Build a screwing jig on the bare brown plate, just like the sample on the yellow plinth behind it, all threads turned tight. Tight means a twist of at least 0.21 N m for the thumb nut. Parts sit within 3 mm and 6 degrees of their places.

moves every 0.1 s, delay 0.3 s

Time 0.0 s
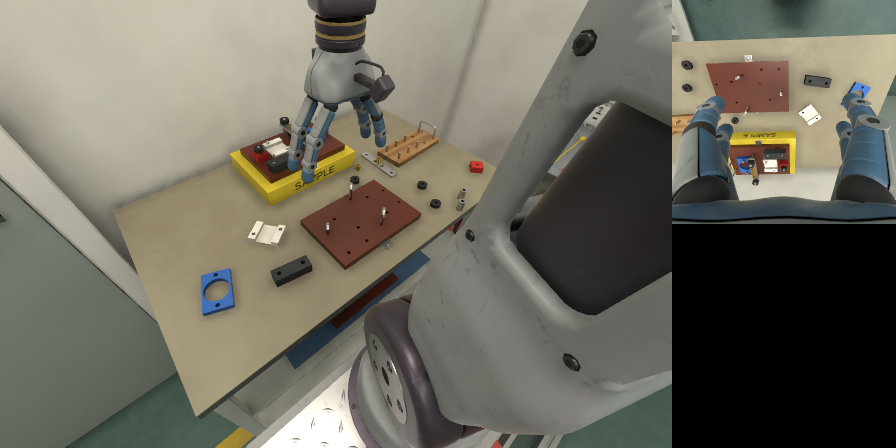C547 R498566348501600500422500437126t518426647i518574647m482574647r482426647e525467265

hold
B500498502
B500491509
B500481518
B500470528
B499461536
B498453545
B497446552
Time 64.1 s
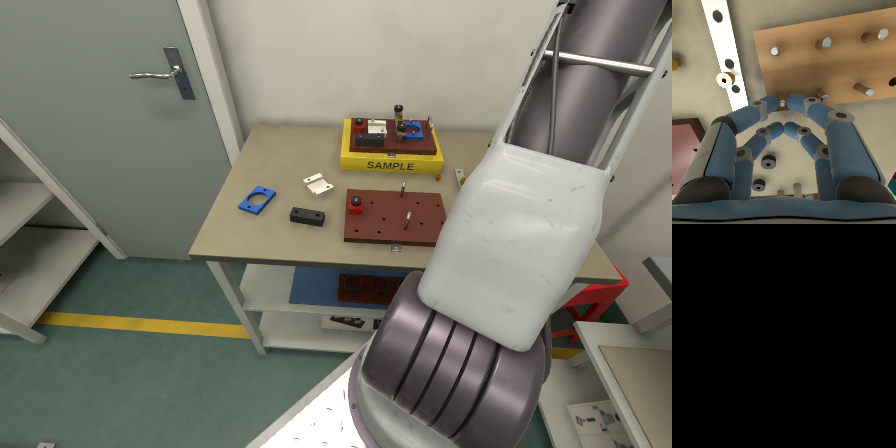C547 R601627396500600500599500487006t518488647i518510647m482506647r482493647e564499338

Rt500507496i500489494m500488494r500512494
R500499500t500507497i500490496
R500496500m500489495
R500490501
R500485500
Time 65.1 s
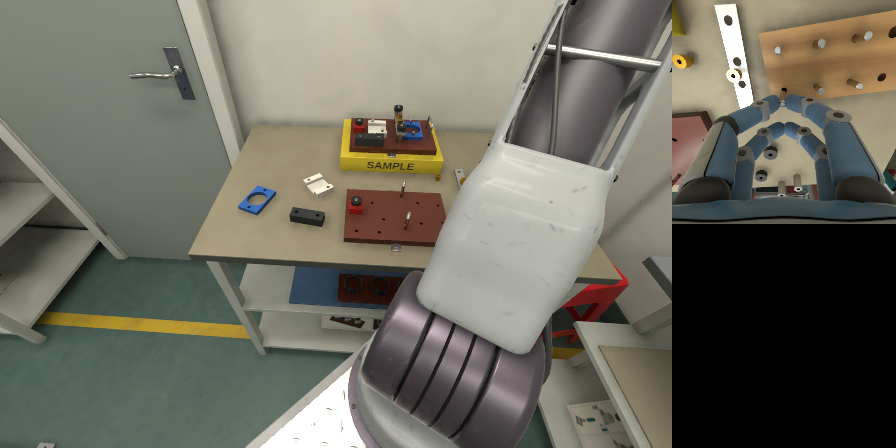C547 R599620395500600500599500487003t518489646i518509646m482506646r482494646e560495335

R450490479500499501500
R450492479499499501500
R450493479
R449495479500499500500
R449495479500499500500
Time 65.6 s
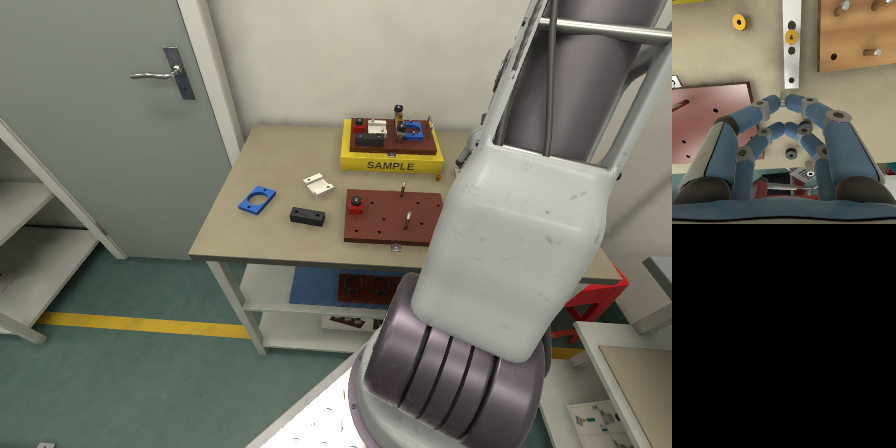C547 R577614386500600500599500488003t518489646i518509646m482506646r482494646e547484326

R450497479500499501500
R450498479500499501500
R450498479500499501500
R449499479
R449501479499499501500
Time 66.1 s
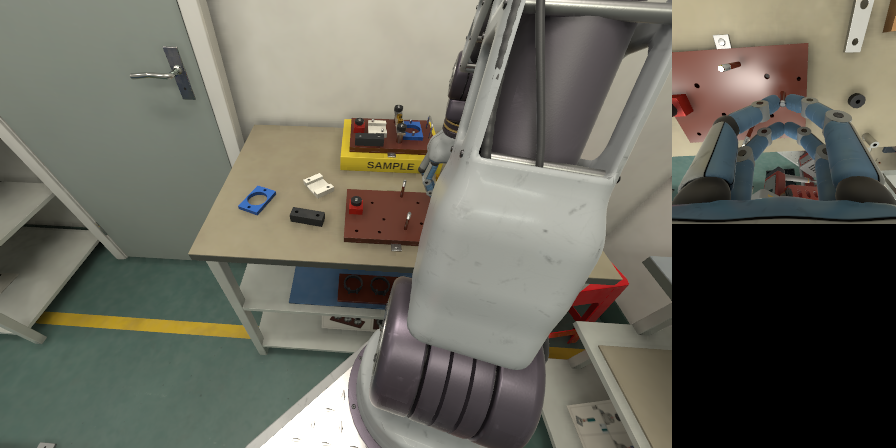C547 R551612376500600500599500490003t518489646i518509646m482506646r482494646e534477317

R449503478
R450505479500499501500
R451507479500499501500
R455511482
R463513485500499500500
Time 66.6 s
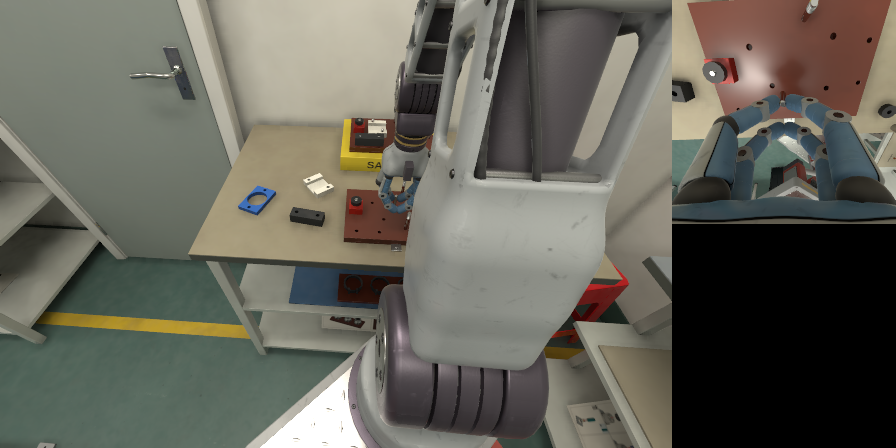C547 R526613365500600500600500492003t518489646i518509646m482506646r482494646e524473310

R474514489
R485513493500499501500
R493510497
R498506500
R500503500
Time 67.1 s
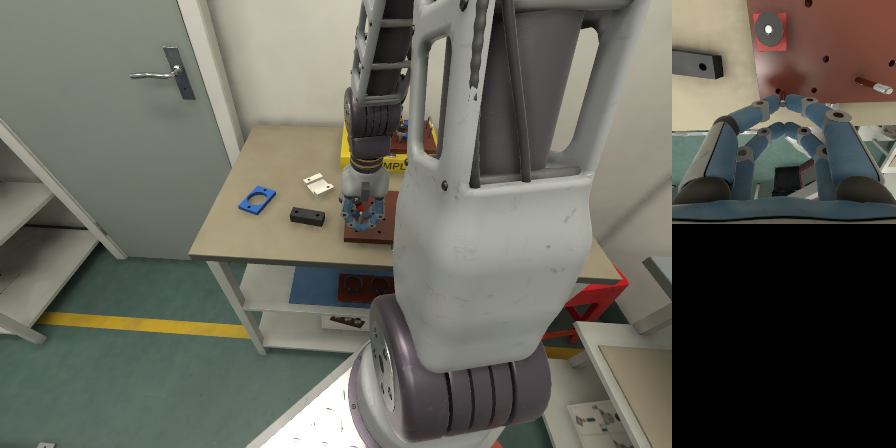C547 R510619358501600500600499493003t518489646i518509646m482506646r482494646e516474311

hold
R500501500
hold
hold
hold
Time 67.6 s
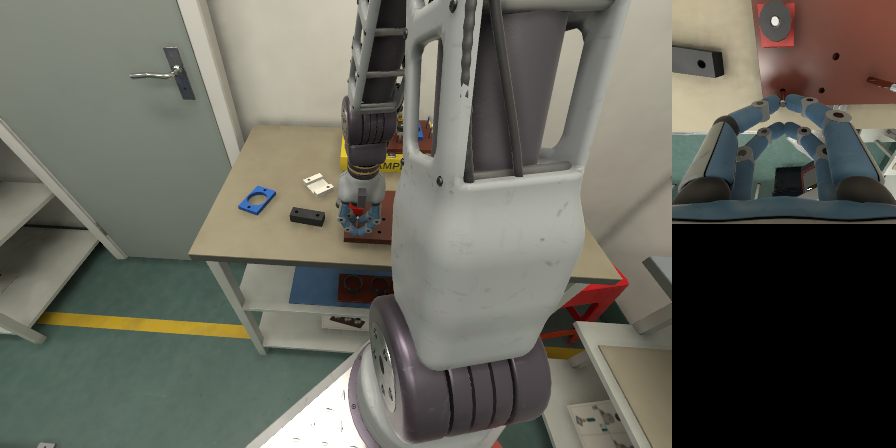C547 R509621358500600500600500493003t518489646i518509646m482506646r482494646e516475313

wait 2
R500501500
R501503499
R501505499
R501506499
R500507500
R500507500
R500506500
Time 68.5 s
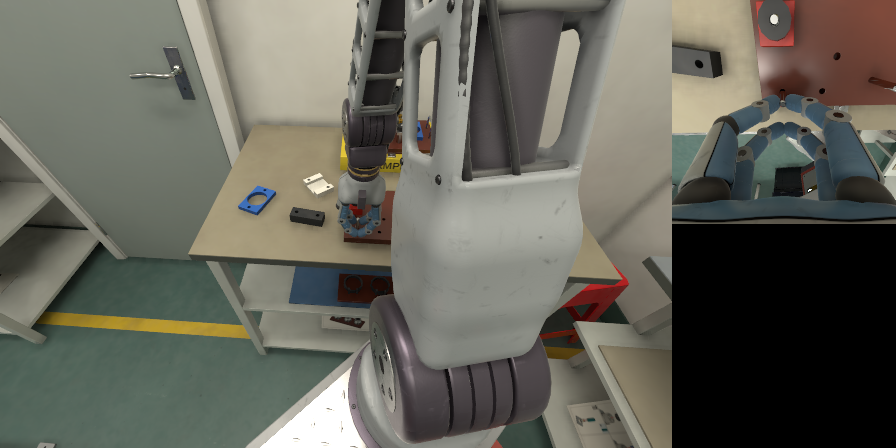C547 R509622358500600500600500493003t518489646i518509646m482506646r482494646e516475315

R500506499
R500506500
R500504500
hold
hold
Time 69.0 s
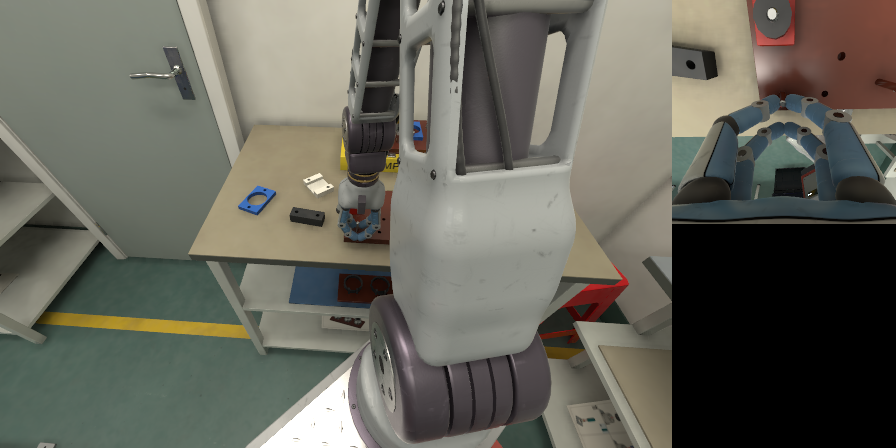C547 R509626358500600500600500493003t518489646i518509646m482506646r482494646e515477318

R500501500t500503499i500494498m500494498r500506498
Rt500501500i500499500m500499500r500501500
R500501500t500499500i500501500m500501500r500499500
hold
Rt500499499i500501499m500501499r500499499
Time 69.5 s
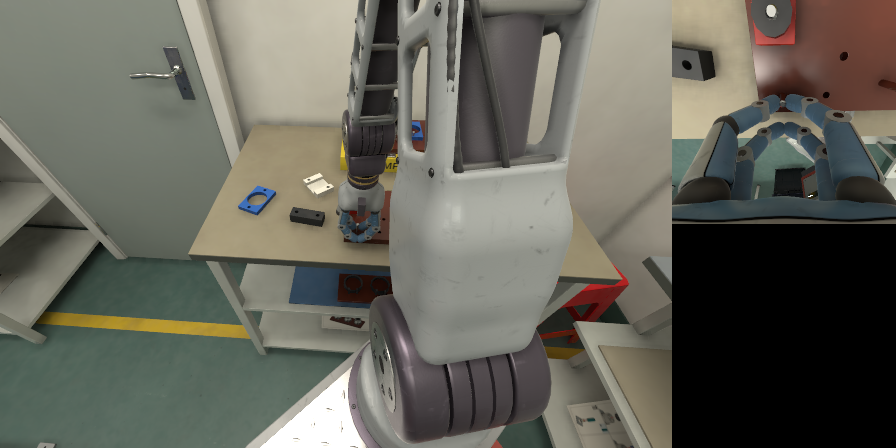C547 R509626358500600500600500493004t518489646i518509646m482506647r482494647e515477319

Rt500499500i500501500
Rt500495500i500505500m500504500r500496500
Rt500496500i500504500
R500497500m500505500r500495500
R500493500t500501500m500505500r500495500
R500486500i500501500
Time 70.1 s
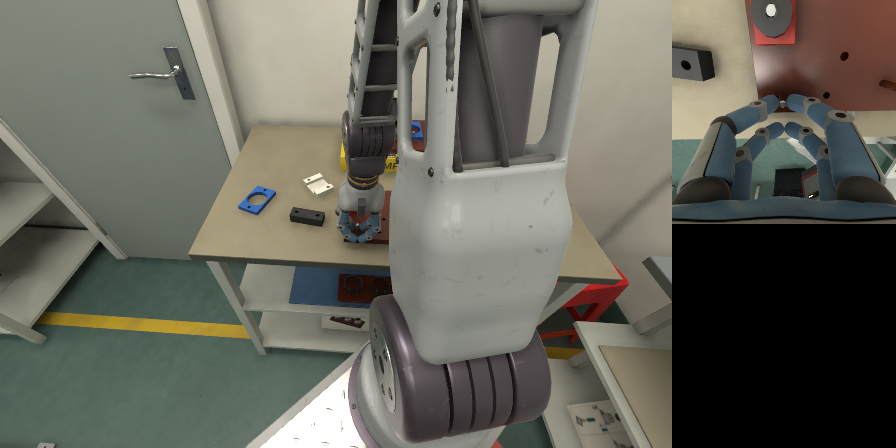C547 R509626358500600500600500493012t518485646i518513646m482509646r482491646e515477319

R501481501
R509478505
R519480511
R533483518
R542486524
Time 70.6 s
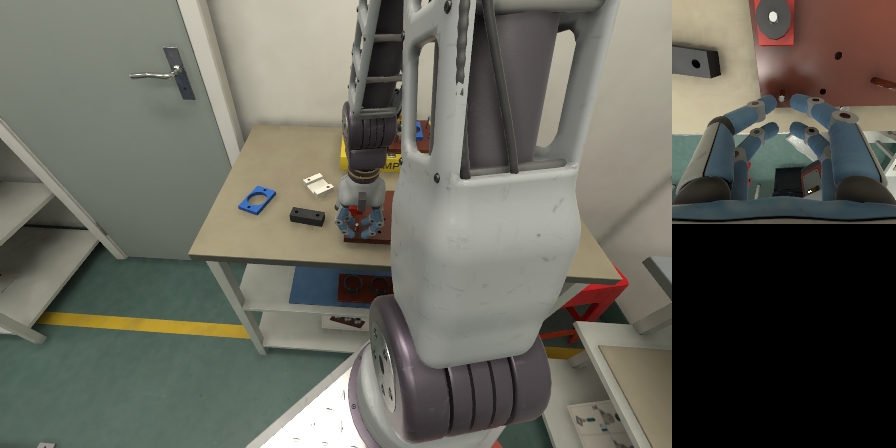C547 R510621358500600500600500493014t518485646i518515646m482515647r482485647e517474312

R549489528
R550492528
R551495528500500499500
R550496528
R550497529
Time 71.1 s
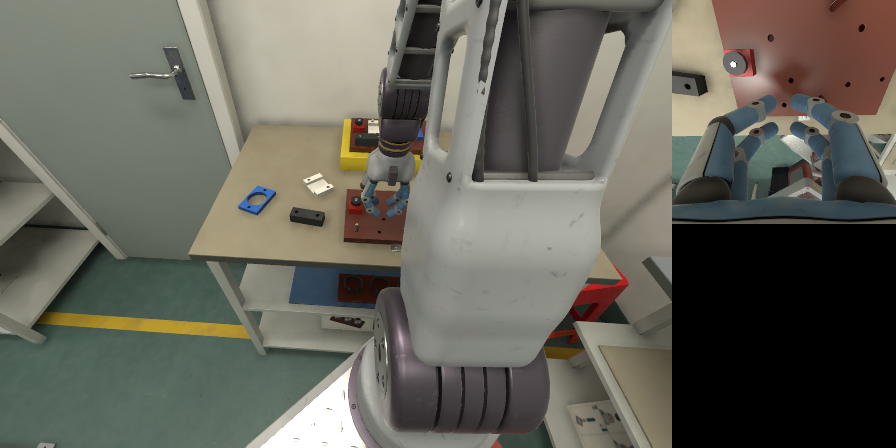C547 R528613368499600500600501493014t518485646i518515646m482515647r482485647e526474313

R550497528
R550499528
R550500528
R550501529
R551501528
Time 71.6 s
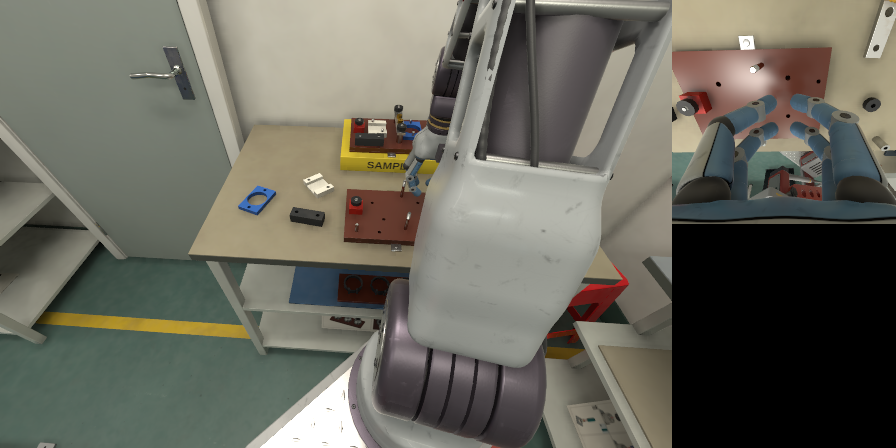C547 R553611382499600500600501493014t518485646i518515646m482515647r482485647e537479322

R550503528
R550504528
R550506528
R549507527
R542510524
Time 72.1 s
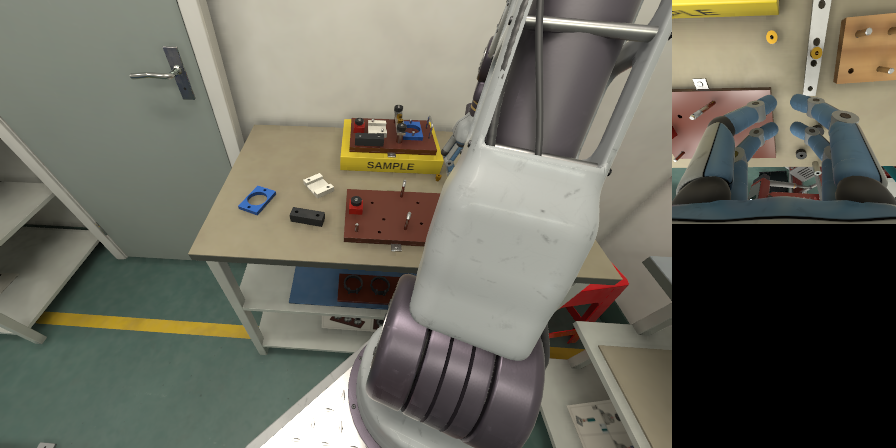C547 R579612396499600500600501493014t518485646i518515646m482515647r482485647e550489332

R533511519
R521511512
R513509507
R505506503
R502504502
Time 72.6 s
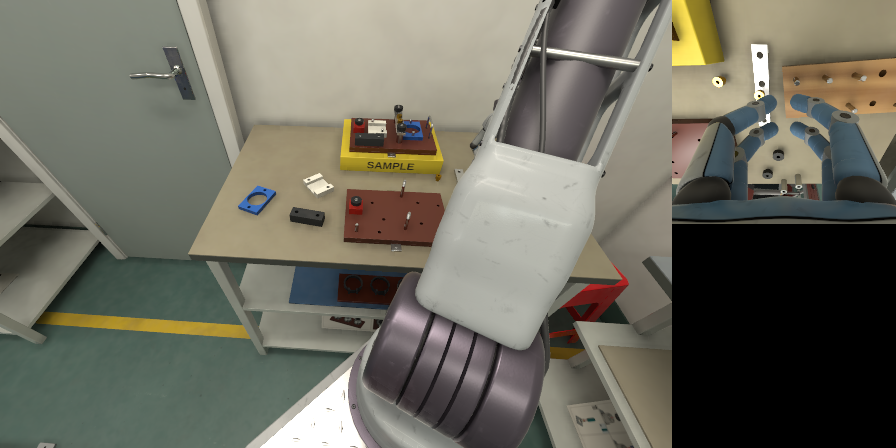C547 R599617408499600500600501493014t518485646i518515646m482515647r482485647e561501341

R500502501
hold
hold
hold
hold
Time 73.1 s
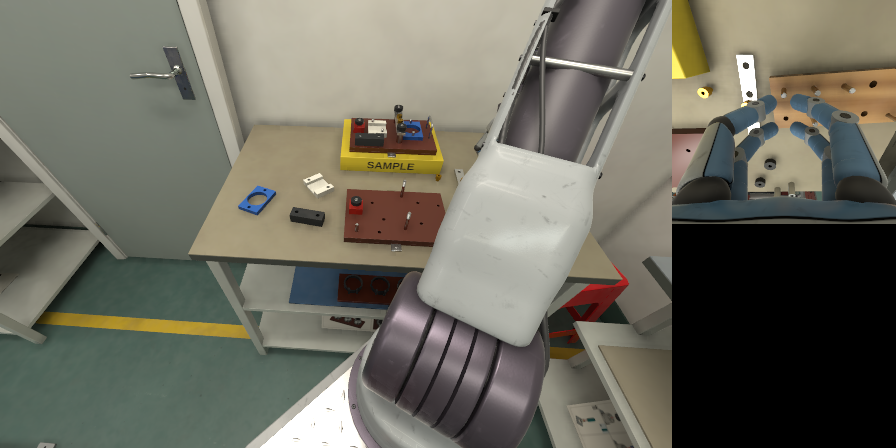C547 R602619409500600500600500493014t518485646i518515646m482515647r482485647e562502342

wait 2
R500506499
R501511498
R501516498
R501517498
R500515499
R500510500
hold
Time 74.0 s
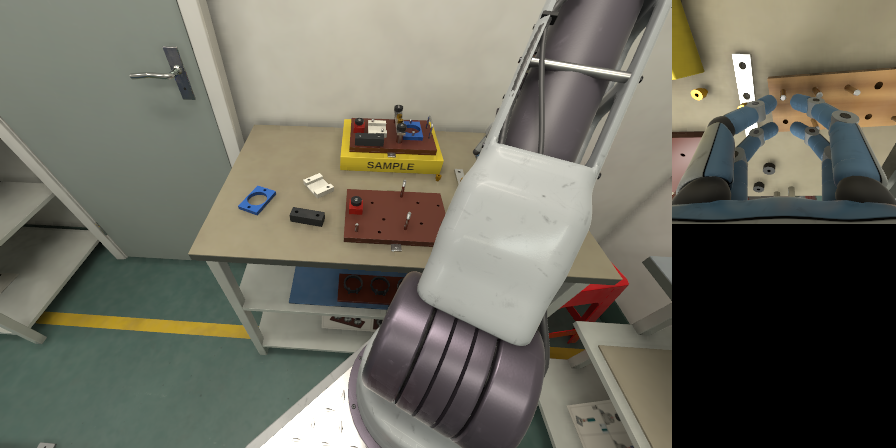C547 R602624409500600500600500493014t518485646i518515646m482515647r482485647e563505344

hold
hold
hold
Rt500501500i500499500m500498500r500502500
Rt500504500i500496500m500495500r500505500
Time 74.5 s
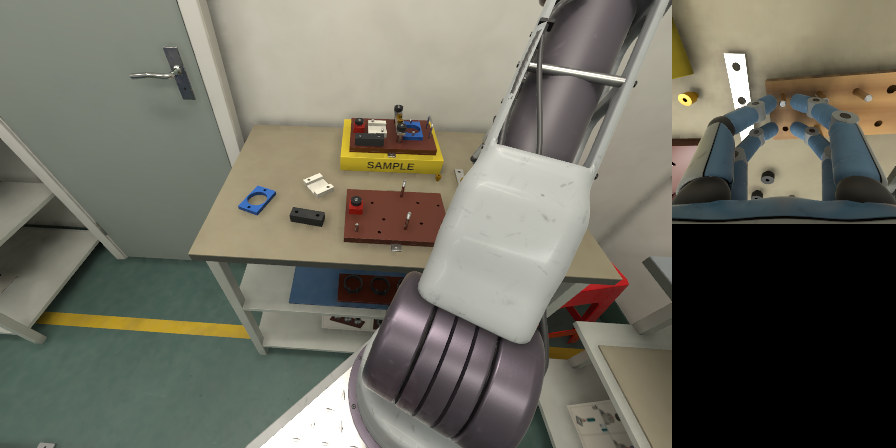C547 R602627409500600500600500493014t518485646i518515646m482515647r482485647e564506344

hold
Rt500504500i500496500m500495500r500505500
Rt500504500i500495500m500495500r500505500
Rt500504500m500495500r500505500
Rt501500500i500499500m500497500r500503500
Rt500503498i500494497m500495497r500505497
Rt500507497i500489495m500491495r500509495
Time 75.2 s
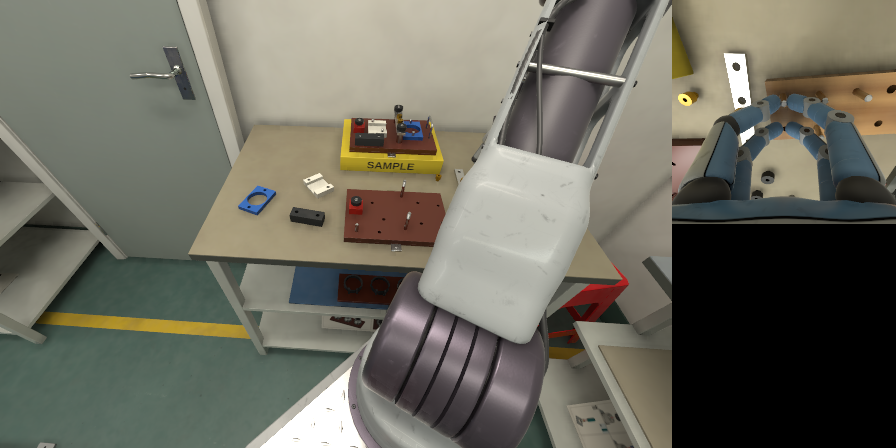C547 R602627409500600500600500493005t518490647i518511647m482507647r482492647e564506344

hold
Rt500508497
R500497500t500507497
R500494500
R500488500
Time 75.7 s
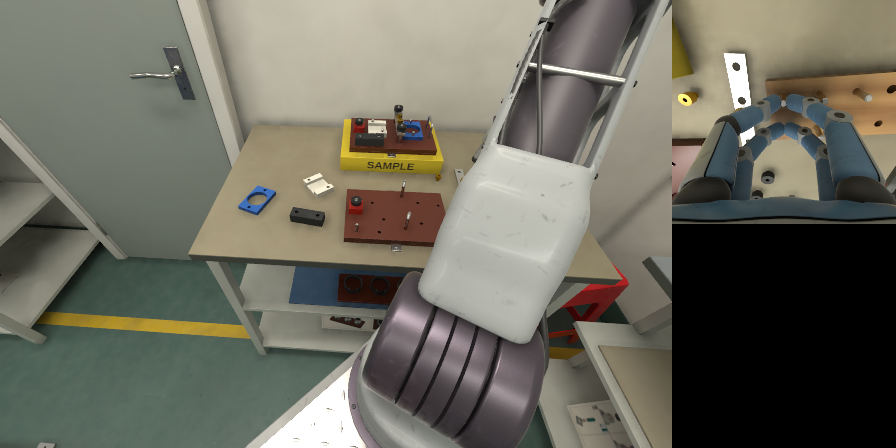C547 R602627409500600500600500493003t518490647i518510646m482506646r482494646e564506344

R499483499
R492479494
R482479488
R468481480
R458484473
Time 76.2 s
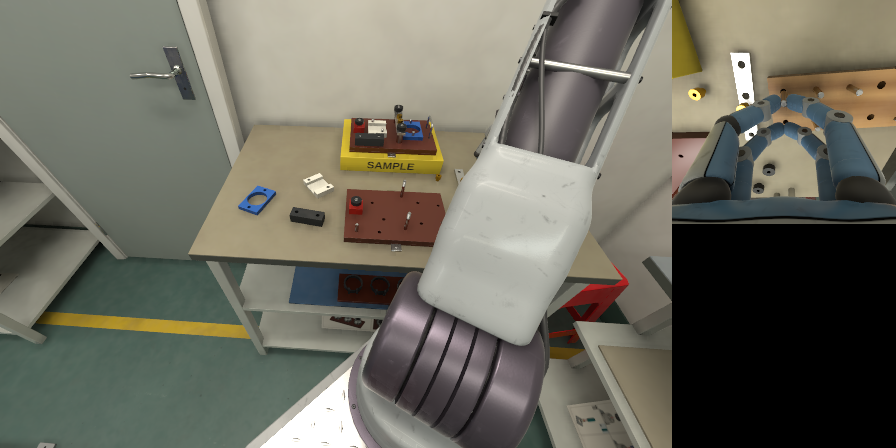C547 R601621408500600500600500493003t518491646i518510646m482506646r482494646e562502342

R453487469
R452490468
R451492468
R451494468
R451496468
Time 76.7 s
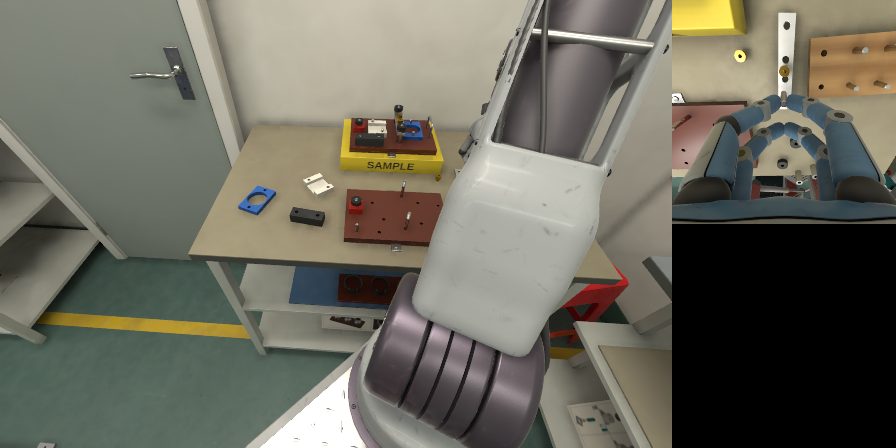C547 R581613395500600500600500493003t518491646i518510646m482506646r482494646e550488331

R451498467
R451499467
R451500468
R451502468
R451504468
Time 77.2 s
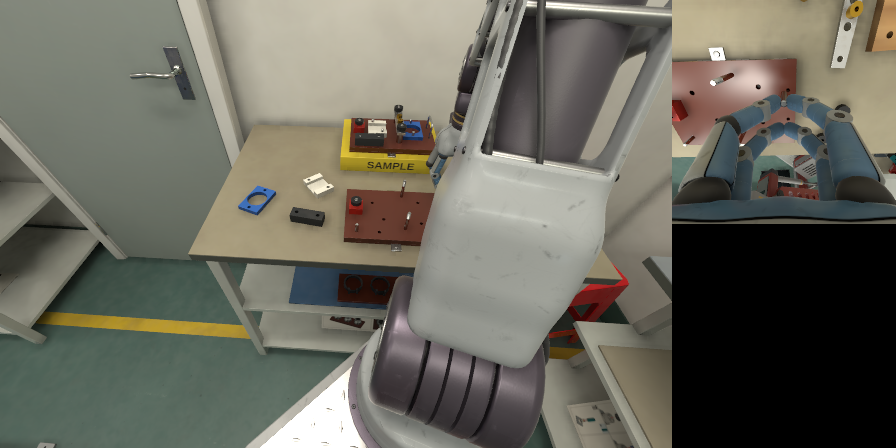C547 R556611379500600500600500493003t518491646i518510646m482506646r482494646e537478318

R451507468
R453511469
R460514474
R469516480
R481515488
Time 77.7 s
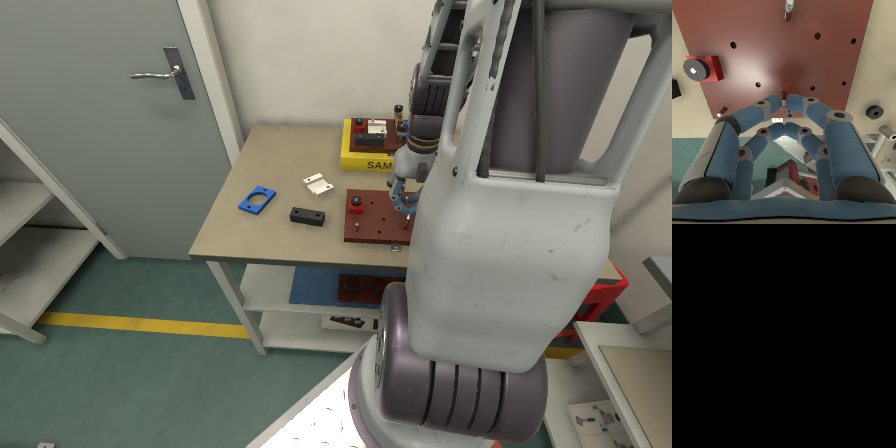C547 R532614363501600500600499493003t518491646i518510646m482506646r482494646e526473309

R490513493
R496509497
R499505499
hold
hold
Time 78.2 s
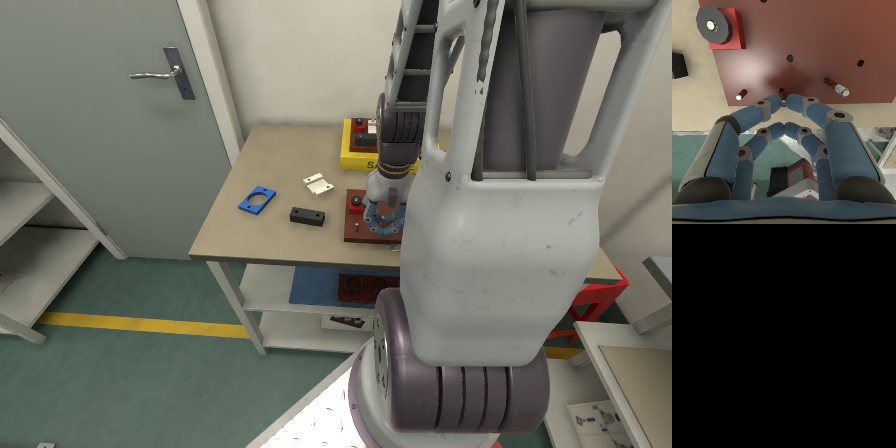C547 R523621357500600500600500493003t518491646i518510646m482506646r482494646e522474312

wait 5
R500502500
R499504500
R499506499
R500506499
R500506500
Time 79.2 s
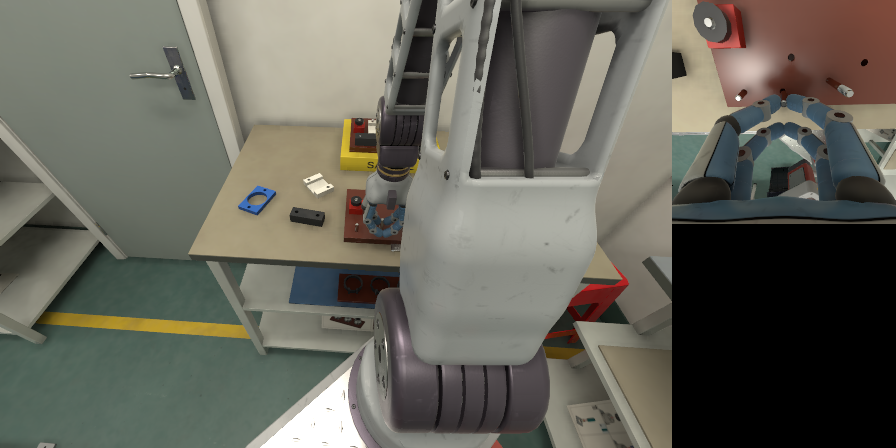C547 R523621357500600500600500493003t518491646i518510646m482506646r482494646e522474314

R500506500
R500506500
R500506500
R500506500
hold
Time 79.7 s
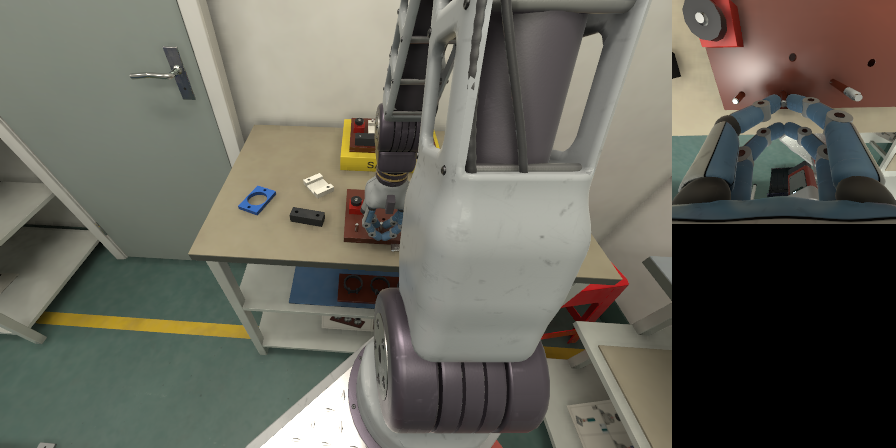C547 R522624357500600500600500493003t518491646i518510646m482506646r482494646e522476317

hold
R500500500
hold
Ri501491497
Rt500503499i500496499m500496499r500504499
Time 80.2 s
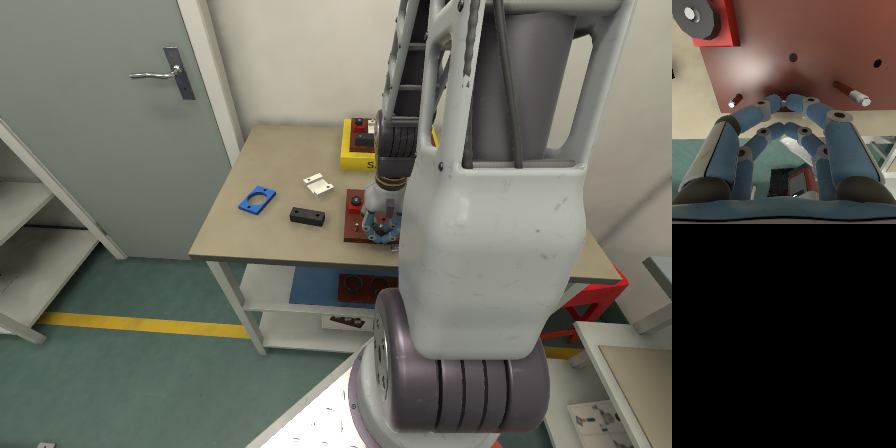C547 R523626357500600500600500493003t518491646i518510646m482506646r482494646e522477318

R500501500t500499500i500499500m500500501r500500501
Ri500501500m500501500r500499500
hold
R500501500t500499500i500501500m500501499r500499499
Rt500498500i500502500m500502500r500498500
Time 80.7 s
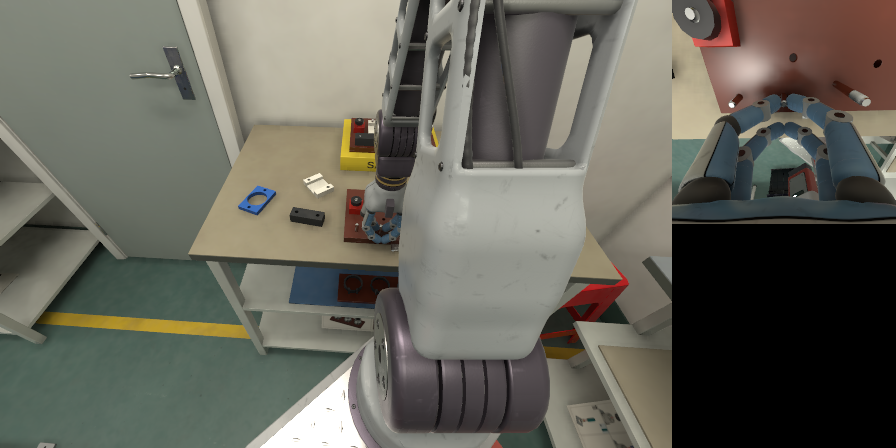C547 R522626357500600500600500493005t518489647i518510647m482507647r482493647e522477319

Rt500495500i500504500m500504500r500496500
Rt500497500m500505500r500495500
R500499500i500502500m500505500r500495500
R500498500m500504501
R500495500r500497501
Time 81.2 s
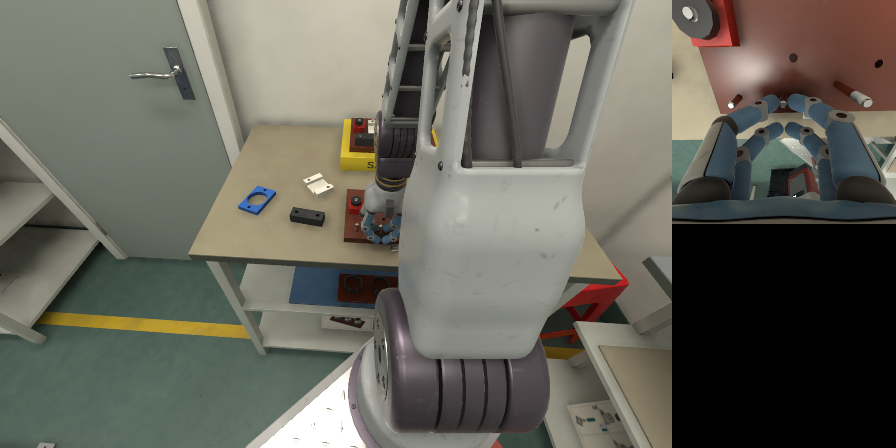C547 R522627357500600500600500493012t518486647i518514647m482510646r482490646e522477319

R500492500
R500488500m500501500
R500485500
R504481502500499500500
R511478505500497500500
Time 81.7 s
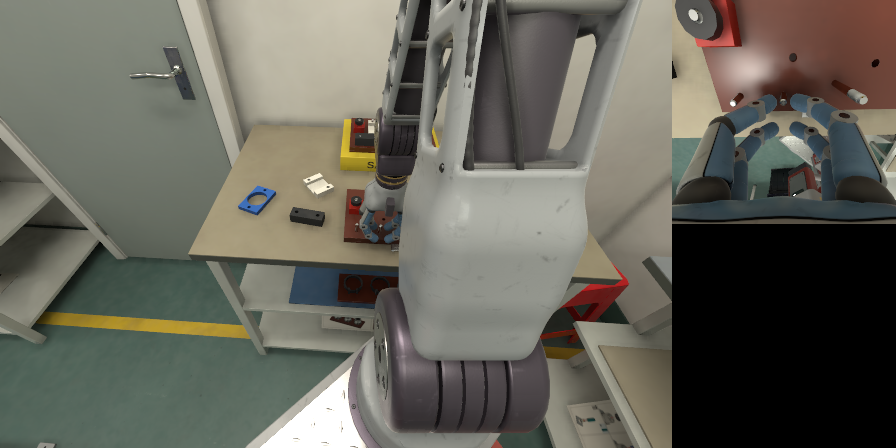C547 R522624357500600500600500493014t518485647i518515647m482514647r482485647e522475316

R524478511500495500500
R538480516500492500500
R547485521500491500500
R550489522500492499500
R551493522500492499500
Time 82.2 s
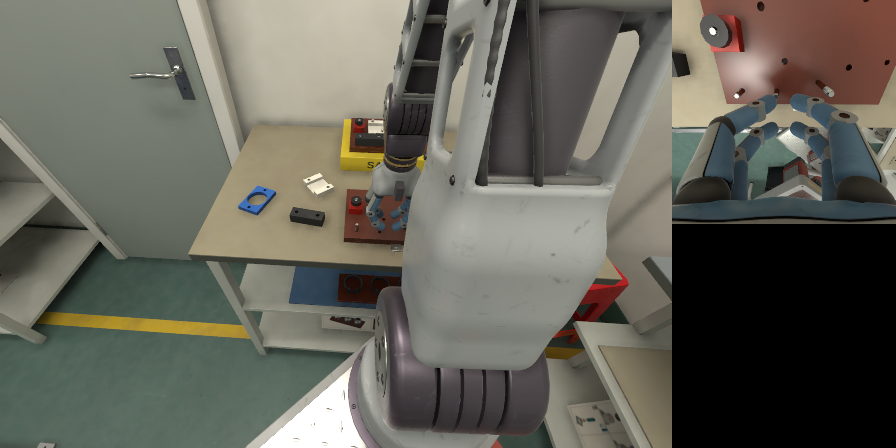C547 R529614360500600500600500498014t518485647i518515647m482515647r482485647e526472307

R552494522500492499500
R551497522500493499500
R551498523500493499500
R551500522500493499500
R551501523500493500500
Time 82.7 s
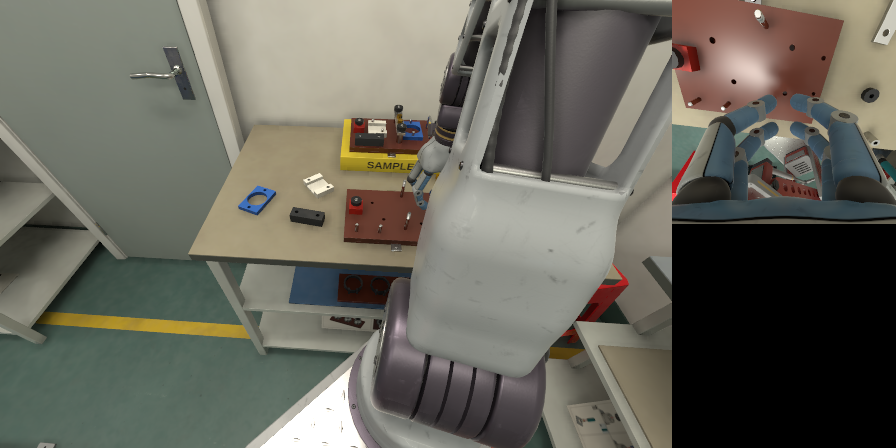C547 R554610370500600500599500513014t518485647i518515647m482515647r482485647e536475313

R551502522500493499500
R551502523500492499500
R551504522500492499500
R551506523500492500500
R551508522500492499500
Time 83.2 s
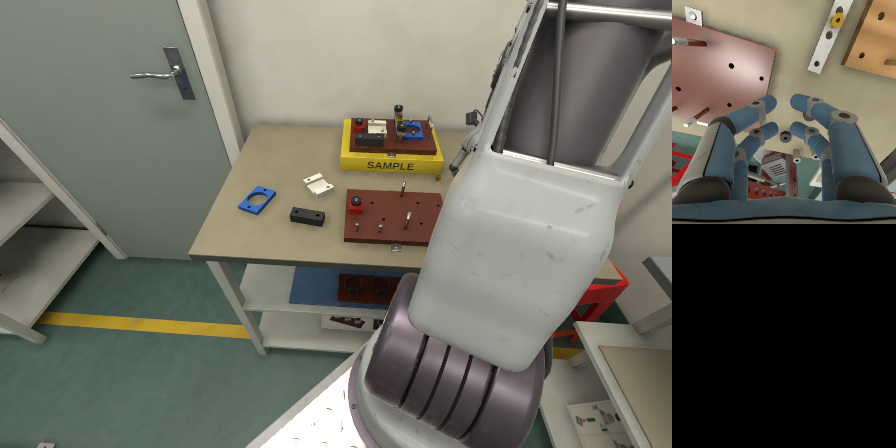C547 R580610381500600500597500525014t518485647i518515647m482515647r482485647e549482322

R550509522501492499500
R545511519501493499500
R537512517500493500500
R526512512500495500500
R516511507500497499500
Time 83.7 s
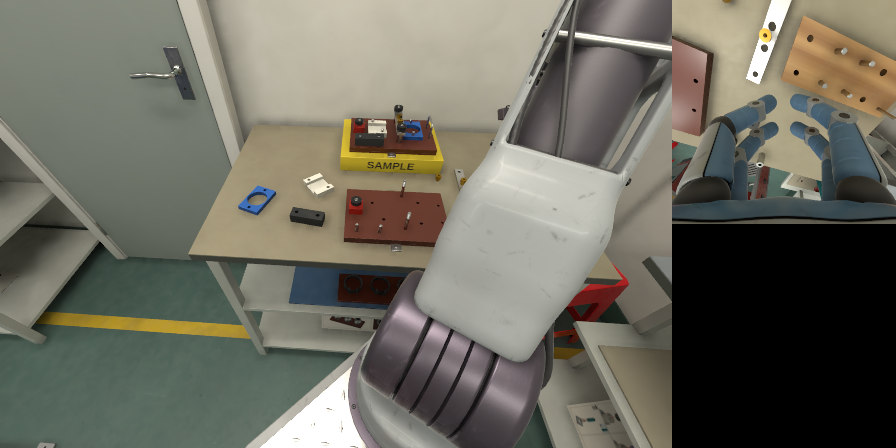C547 R605613393500600500592500538014t518485647i518515647m482515647r482485647e563494332

R508508503501498499500
R503505502
R501502501
R500501500
hold
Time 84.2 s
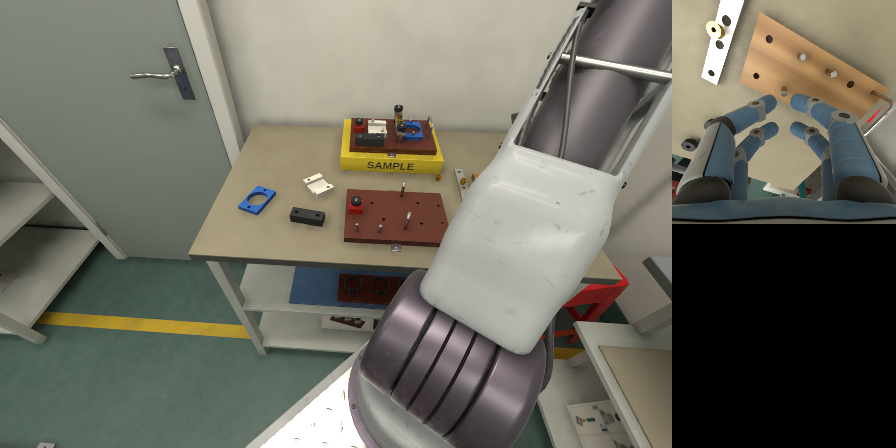C547 R615619397500600500590500545014t518485647i518515647m482515647r482485647e569500336

hold
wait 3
R500506499
R500512499
R500517499500501500500
R500517499
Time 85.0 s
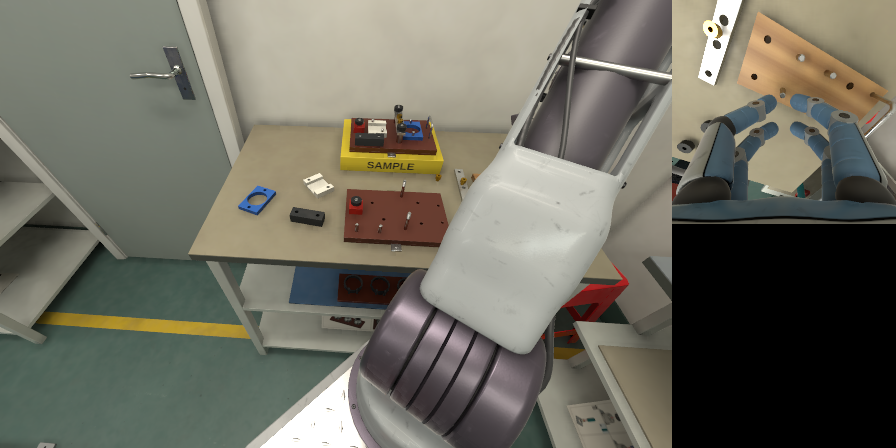C547 R615620397500600500590500545014t518485647i518515647m482515647r482485647e569501336

R500514499
R500510499
hold
R500502500
hold
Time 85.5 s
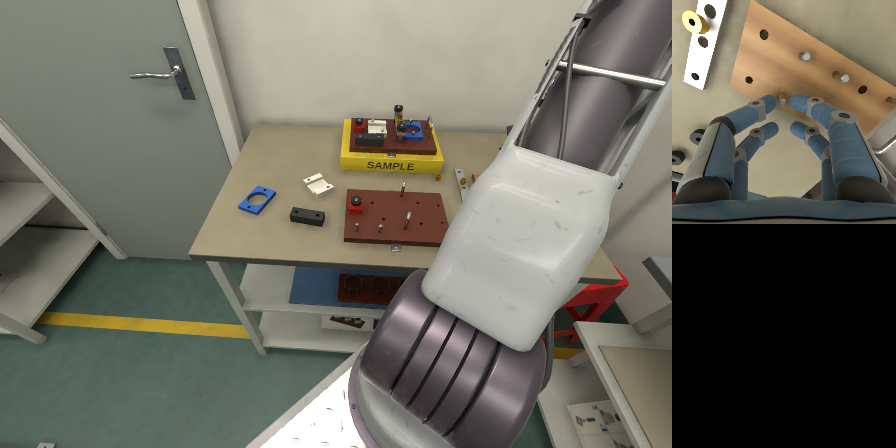C547 R615627396500600500590500544014t518485647i518515647m482515647r482485647e571504338

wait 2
Rt500504500i500496500m500496500r500504500
Rt500505500i500494500m500495500r500506500
Rt500505500m500495500
Rt500505500i500494500m500494500r500506500
Rt500501500i500499500m500495500r500506500
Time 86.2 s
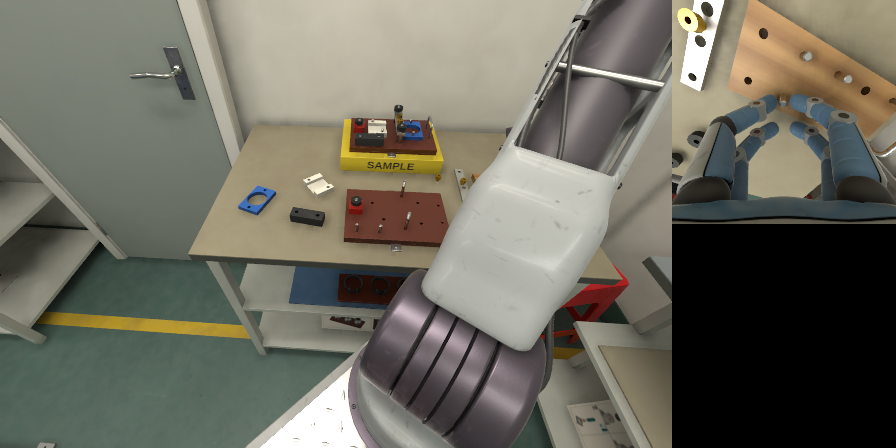C547 R615627396500600500590500544008t518488647i518512647m482512647r482488647e571504338

Ri500499499m500494500
Rt500505498i500492497m500496498r500505498
Rt500509496i500487495m500491495r500509495
R500499500r500509494
R500496500t500509496i500487495m500491495r500509495
